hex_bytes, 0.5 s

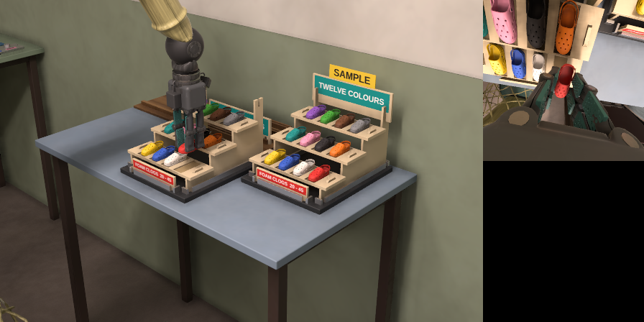R -134 661 1518, 0 100 0, 65 0 -76, 26. Base. Camera 793, -1 43 90, 100 2 0

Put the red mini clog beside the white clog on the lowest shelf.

7CC7799BF80C80D712CAD800800800
